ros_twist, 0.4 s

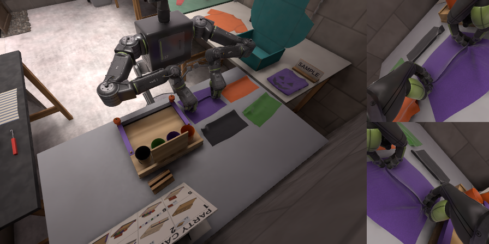R 414 -76 14, 1 0 -100, 96 28 1, 0, tips 16 42 121, 24 58 125, 6 57 124, -10 43 56, -22 42 51. L 405 94 14, 1 0 -100, -98 20 -1, 1, tips 17 -43 121, 24 -58 124, 6 -58 123, -10 -43 56, -22 -42 51. Base. Camera 874 -416 725, -47 30 -83, 53 85 1

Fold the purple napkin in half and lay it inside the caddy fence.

right_twist: {linear: {x: 0.024, y: 0.000, z: 0.029}, angular: {x: 0.00, y: 0.00, z: 0.00}}
right_gripper: {position: 0.000}
right_thumb: {thumb_x: 0.000, thumb_y: 0.000, thumb_z: 0.000}
right_index: {index_x: 0.000, index_y: 0.000, index_z: 0.000}
right_middle: {middle_x: 0.000, middle_y: 0.000, middle_z: 0.000}
right_ring: {ring_x: 0.000, ring_y: 0.000, ring_z: 0.000}
right_little: {little_x: 0.000, little_y: 0.000, little_z: 0.000}
left_twist: {linear: {x: 0.026, y: 0.001, z: 0.030}, angular: {x: 0.00, y: 0.00, z: -0.02}}
left_gripper: {position: 0.000}
left_thumb: {thumb_x: 0.000, thumb_y: 0.000, thumb_z: 0.000}
left_index: {index_x: 0.000, index_y: 0.000, index_z: 0.000}
left_middle: {middle_x: 0.000, middle_y: 0.000, middle_z: 0.000}
left_ring: {ring_x: 0.000, ring_y: 0.000, ring_z: 0.000}
left_little: {little_x: 0.000, little_y: 0.000, little_z: 0.000}
cmd_vel: {linear: {x: 0.000, y: 0.000}, angular: {z: 0.000}}
